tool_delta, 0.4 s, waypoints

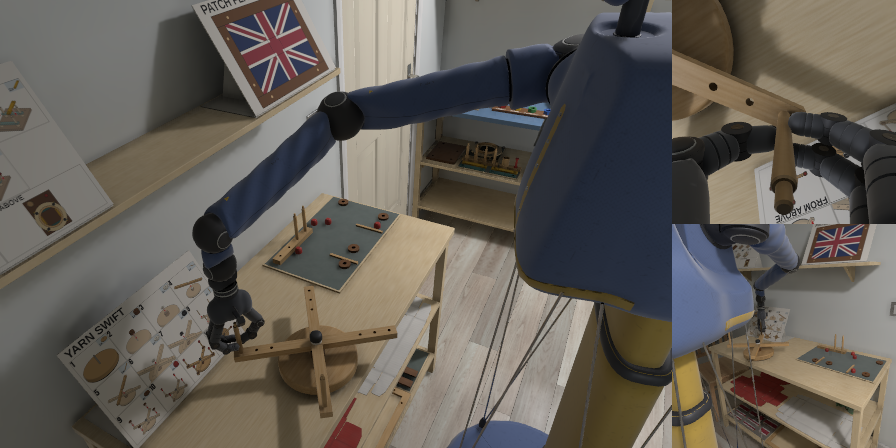R -300 999 887, 1 100 -2, -88 0 -48, 4, tips 0 -15 159, 15 13 160, -15 9 159. Base. Camera 1112, -2 58 82, 100 4 0

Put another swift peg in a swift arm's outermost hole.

R500500500500500500508t500495500i500505500m500505500 B500500500
